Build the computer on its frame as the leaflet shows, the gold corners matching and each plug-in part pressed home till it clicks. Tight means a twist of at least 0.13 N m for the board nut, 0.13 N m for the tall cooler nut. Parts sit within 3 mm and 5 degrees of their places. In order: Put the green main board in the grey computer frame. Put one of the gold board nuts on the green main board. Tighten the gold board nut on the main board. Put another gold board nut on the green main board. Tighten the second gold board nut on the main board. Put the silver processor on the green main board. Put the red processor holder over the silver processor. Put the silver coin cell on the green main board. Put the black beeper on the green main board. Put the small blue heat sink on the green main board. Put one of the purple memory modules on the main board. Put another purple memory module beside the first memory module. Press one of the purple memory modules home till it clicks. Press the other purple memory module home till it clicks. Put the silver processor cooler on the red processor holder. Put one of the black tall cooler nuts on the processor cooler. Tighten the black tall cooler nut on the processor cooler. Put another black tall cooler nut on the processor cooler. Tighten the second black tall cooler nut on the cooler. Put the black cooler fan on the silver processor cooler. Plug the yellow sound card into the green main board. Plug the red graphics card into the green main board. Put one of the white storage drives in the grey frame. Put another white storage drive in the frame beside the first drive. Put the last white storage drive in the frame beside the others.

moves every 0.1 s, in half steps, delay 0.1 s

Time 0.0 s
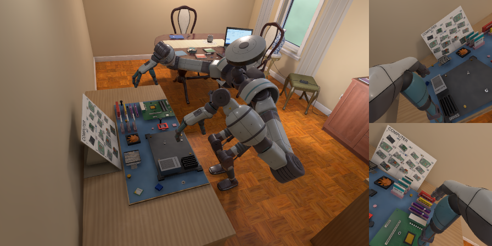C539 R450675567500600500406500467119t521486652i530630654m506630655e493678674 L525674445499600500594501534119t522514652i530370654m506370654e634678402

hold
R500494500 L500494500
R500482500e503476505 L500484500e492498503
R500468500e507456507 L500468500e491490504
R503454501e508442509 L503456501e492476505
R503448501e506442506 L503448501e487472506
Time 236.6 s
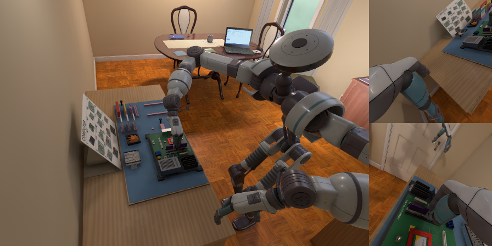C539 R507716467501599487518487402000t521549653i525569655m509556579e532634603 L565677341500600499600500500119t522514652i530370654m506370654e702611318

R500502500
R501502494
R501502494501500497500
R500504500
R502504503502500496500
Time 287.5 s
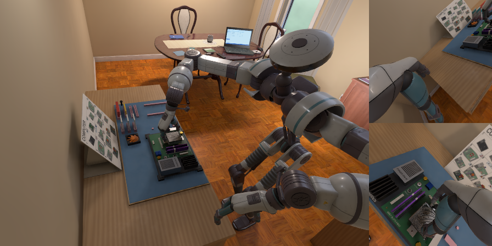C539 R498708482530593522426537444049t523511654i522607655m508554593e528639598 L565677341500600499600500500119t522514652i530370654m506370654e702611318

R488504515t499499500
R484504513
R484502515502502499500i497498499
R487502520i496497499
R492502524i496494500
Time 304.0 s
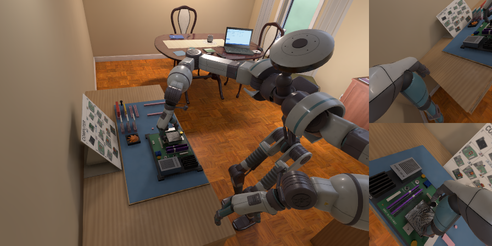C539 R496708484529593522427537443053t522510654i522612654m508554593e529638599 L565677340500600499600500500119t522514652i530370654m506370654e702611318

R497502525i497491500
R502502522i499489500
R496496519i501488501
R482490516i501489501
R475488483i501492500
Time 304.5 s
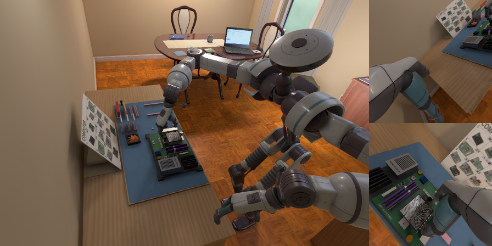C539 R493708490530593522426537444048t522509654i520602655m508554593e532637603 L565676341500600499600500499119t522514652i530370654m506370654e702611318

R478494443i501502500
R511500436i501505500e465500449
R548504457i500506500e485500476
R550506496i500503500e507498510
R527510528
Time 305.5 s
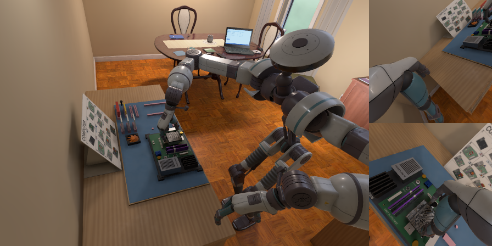C539 R496708483529593522427537443052t522510654i523611655m508554593e529638599 L565677340500600499600500500119t522514652i530370654m506370654e702611318

R491502523i497494500
R498502523i497491500
R502502522i499488500
R495496522i501488500
R482490516i501488501
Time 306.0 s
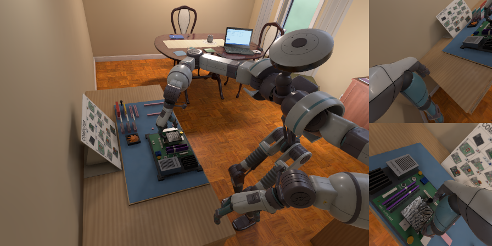C539 R494709489530593522426537444050t522509654i520606654m508554593e531638602 L564677341500600499600500499119t522514652i530370654m506370654e702611318

R475488483
R478492443i501502500
R511498436i501506500e466496455
R548504457
R552506495
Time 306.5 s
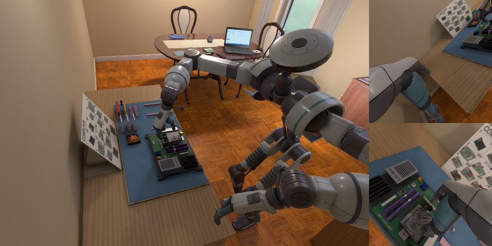C539 R495707479530593523426538444050t522510654i522605655m508554593e526637595 L564677340500600499600500500119t522514652i530370654m506370654e702611318

R527510528
R502508532
R488506518
R482506512i498498500
R482504516i496498500
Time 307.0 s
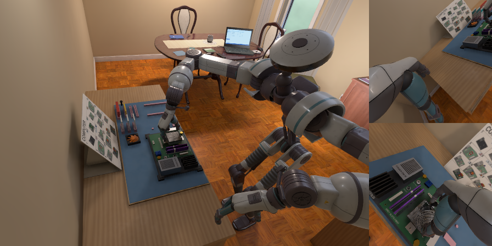C539 R497708483530593522427537443051t522510654i524608655m508554593e529638598 L565677340500600499600500500119t522514652i530370654m506370654e702611318

R487502520
R492502524i496495500
R497502525i497491500
R502502522i499489500
R504502514i501488500
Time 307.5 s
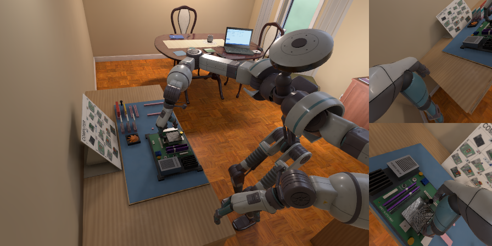C539 R495709488530593522426537444053t522510654i519611654m508554593e531638602 L564677341500600499600500499119t522514652i530370654m506370654e702611318

R506500506i501488500
hold
hold
R503492498t500499499i501492498
R505484497t500502500i502493493
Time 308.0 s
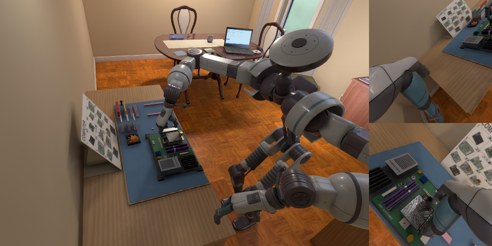C539 R495708489530593522425537445049t522509654i520604654m508554593e531638602 L564677341500600499600500500119t522514652i530370654m506370654e702611318

R504474495t500504497i503492488
R502470496t501508490i503494484
R496474498497500502500t502511483i503493488
R495482496494502506500t502509483i502492494e505488508
R493492493491504513500t501508489i501491499
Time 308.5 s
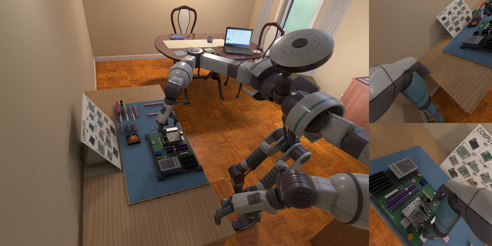C539 R495702488528594520425535444030t524522638i525589635m508554593e532636603 L565677341500600499600500500119t522514652i530370654m506370654e702611318

R490500488489508516500t500509496i501490500
R489512486486510519500t500510499i501495500
R489520486487508520500i501496500
R489526486487508520500t500505500
R487526484487508520500t500501500i500498500
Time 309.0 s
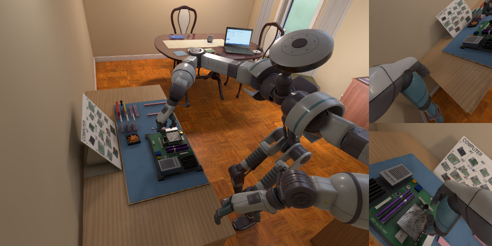C539 R491706484513599509417516447013t524534634i526580636m508554593e534638606 L565677341500600499600500500119t522514652i530370654m506370654e702611318

R490526488487508520500t500501500
R491524489490506518500t500503500
R495522492491504513500t500501499i500497499
R496518493495502508500t501507497i501492497m500500497
R499512498498502504500t500502500i500501500m501500500
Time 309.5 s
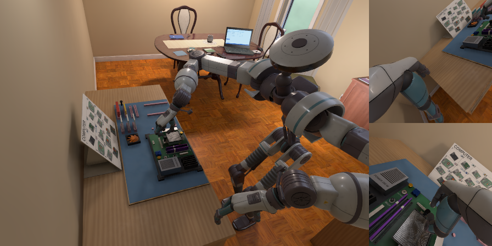C539 R489712481501600500413501450008t524537633i527576634m508554592e536643607 L565677341500600499600500500119t522514652i530370654m506370654e702611318

Ri500503501m500500501
hold
hold
R498504501
R497510499
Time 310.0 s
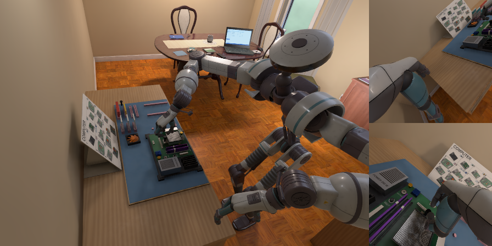C539 R489712481500600500413500451008t524538634i527579635m508554593e536644607 L565677341500600499600500500119t522514652i530370654m506370654e702611318

R497514499
R500512500
R500510500
R500506500
R500504500
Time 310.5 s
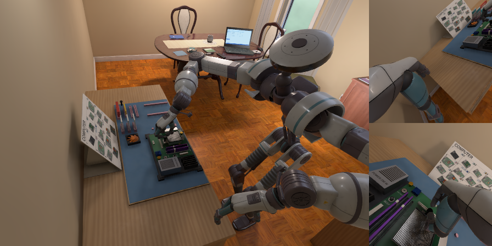C539 R488715480500600500413500451008t524538634i527579635m508554593e536645607 L565677341500600499600500500119t522514652i530370654m506370654e702611318

hold
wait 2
Rt500504500i500496500
Rt500505500i500495500
Ri500495500
Rt500499500i501495500
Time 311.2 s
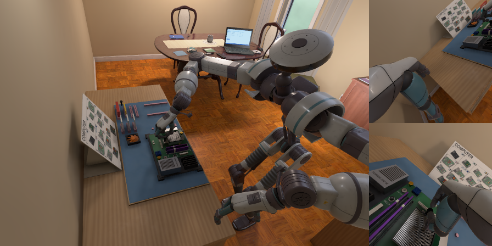C539 R489715481500600500413500451004t524541634i527575635m508554593e536645607 L565677341500600499600500500119t522514652i530370654m506370654e702611318

Rt500502498i500496498m500500499
R500502500500502500500m500500498
R500502500500516500500t500505498i500497498m500500497e492498491
R501502502500534500500i501496498m500500497
R501502502500542500500t501506498
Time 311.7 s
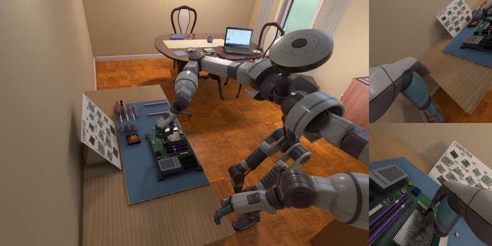C539 R488715481500600499410500457003t524540633i527574635m508554591e535645605 L565676341500600499600500500119t522514652i530370654m506370654e702611318

R503504501500542500500i501495498m500500498
R503504501501542502500
R502504499503544501500t502507497i501494497m500500498e472512461
R502504499502544499500
R502506499502544499500t502508497i501493497
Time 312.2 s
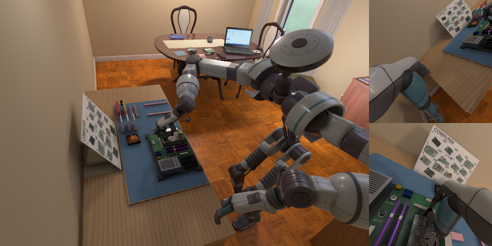C539 R489715481500600499400500495003t523541633i527574635m508554588e529648597 L565676341500600499600500500119t522514652i530370654m506370654e702611318

R502506499502542499500
R502506499503542501500t502509496i501492496m500500499e473514455
R502506499503544501500
R502506499502544499500t503510496i502491496m500500499
R502506499502544499500
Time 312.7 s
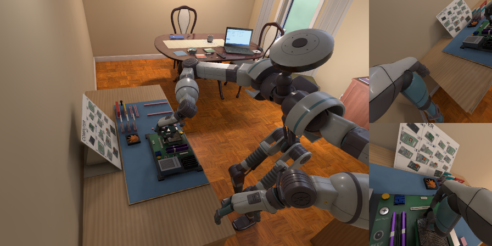C539 R489715481500600499406500533003t523541633i527574635m508554587e524653587 L565677341500600499600500500119t522514652i530370654m506370654e702611318

R502506499502540499500t503512495i502490495m500500499e480516458
R502506499502526499500
hold
Rt503513494i502488494m500500499
R500506500
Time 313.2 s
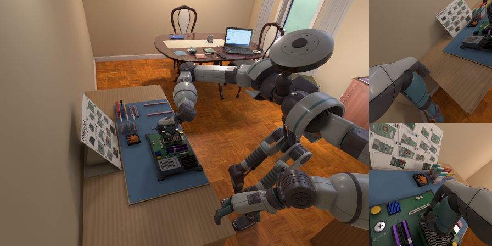C539 R490715481500600499415500553003t523541633i527574635m509554585e521655582 L565677341500600499600500500119t522514652i530370654m506370654e702611318

Rt502511496i501490496
R500502500t501504499i501497499
R500498500t500499500i500501500m500500501
hold
R499498498500496500500t500498500
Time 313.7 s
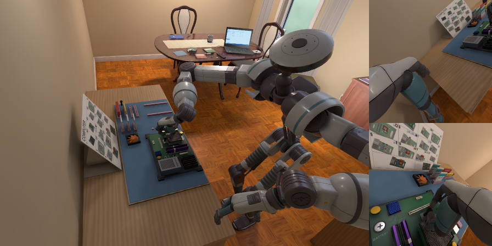C539 R490715481500600500415500553004t523540633i527574635m509554586e521655581 L565677341500600499600500500119t522514652i530370654m506370654e702611318

R499500498500470500500t500498500i500503500m500500501
R497500499500442500500t500498500i499504500m500500504e526476555
R498500501498428501500t501498500m500500505
R497498502498424501500t501499500m500500505
R498500501498424501500e543472574
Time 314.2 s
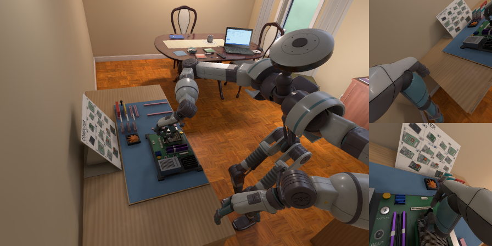C539 R489715481500600501400500510008t524538633i526578635m509554591e527650593 L565677341500600499600500500119t522514652i530370654m506370654e702611318

R497498499497424499500m500500502
R497500499497422499500
R497500499497428499500
R497498499496454500500
hold
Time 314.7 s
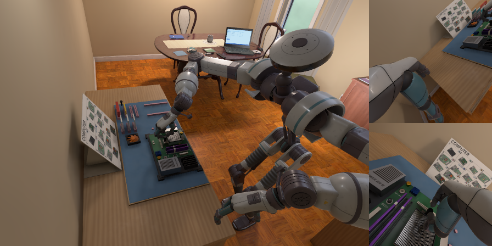C539 R488715480500600500412500452008t524538633i526579635m509554592e536645606 L565676341500600499600500500119t522514652i530370654m506370654e702611318

R500500500497496499500
hold
hold
Rt500502500i500499500
R500500500502500499500t500505500i500495500
R500500500e496492498
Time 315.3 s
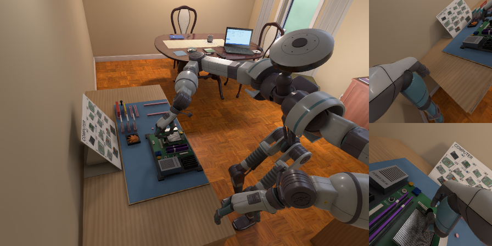C539 R489715480500600499413500451006t524539633i526577635m509554592e536645607 L565676341500600499600500500119t522514652i530370654m506370654e702611318

Rt500504500i501495500
Rt500498500i500495500
R500500500500502500500t501503498i501496498
R500502500500516500500t502513493i503487493m500500497
R501502502500534500500t503522488i504480487m500499496
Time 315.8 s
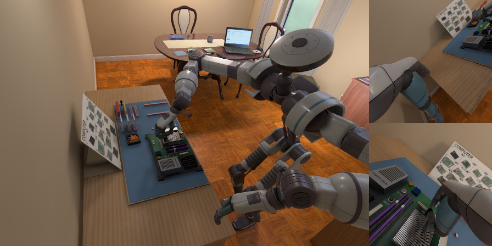C539 R488715481500600500411500454003t524540633i527573636m509554592e535644606 L565677341500600499600500500119t522514652i530370654m506370654e702611318

R503502501500542500500t504525486i505477485
R503504501500544500500t504526485i504476484m500500496
R503504501500544500500m500500496e476510466
R501504502502544499500m500500496
R501506502503542501500m500500496
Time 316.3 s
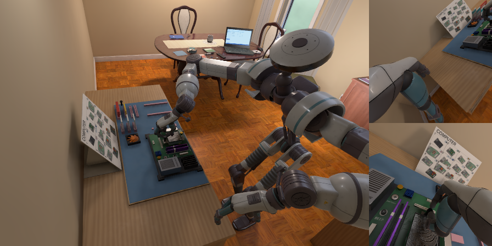C539 R489715481501600499400500491003t523541634i527574636m509554585e530647599 L565677341500600499600500500119t522514652i530370654m506370654e702611318

R501506502503544501500
R502506503502544499500m500500496
R503508501502544499500e475514457
R503506501503544501500m500501497e473510455
R503506501503544501500
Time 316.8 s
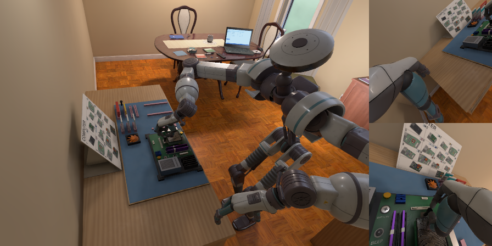C539 R489715481500600499404500529002t522541633i527573636m509554580e524651589 L565677341500600499600500500119t522514652i530370654m506370654e702611318

R503506501502544499500
R503506501502540499500m500501499
R501506502502526499500
hold
hold
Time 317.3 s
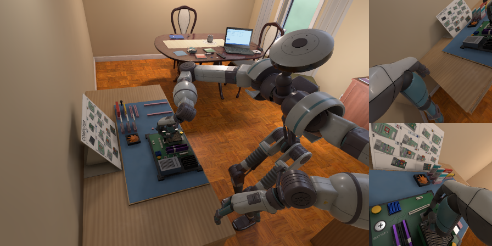C539 R490715481500600499415501553003t521541633i527573636m509556579e521655582 L565677341500600499600500500119t522514652i530370654m506370654e702611318

R500504500501502502500t506520490i504481489
R500502500501504502500t502507497i501493497
Rt500499500i501500500
R500502500500496500500i500501500
R497502499500470500500t500498500i500502500
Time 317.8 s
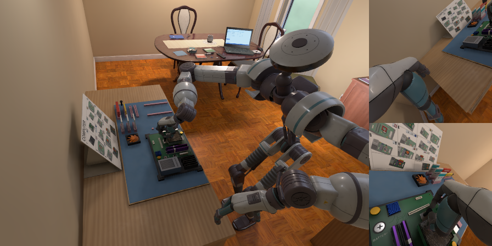C539 R490715481500600500415500553004t522541633i527574636m509556578e521655582 L565677341500600499600500500119t522514652i530370654m506370654e702611318

R497500499500444500500e523472554
R498498501500428500500t500496500i500504500
R498498501499424498500i499504500m500499504
R497500499497422499500t501499500m500499508e544472576
R494500499497424499500t502500500m500498509
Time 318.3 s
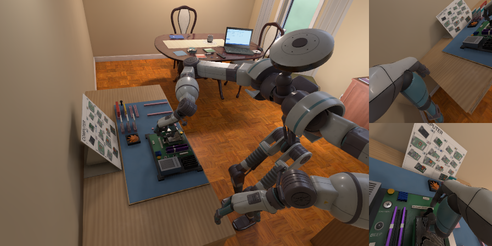C539 R489715481500600501400500497009t522537633i526578636m509554582e529648597 L565677341500600499600500500119t522514652i530370654m506370654e702611318

R497500499497424499500m500500509
R497498499497428499500m500500506
R498498501496454500500i500500499m500501504
R498498501496482500500t501501500
Rm500500501
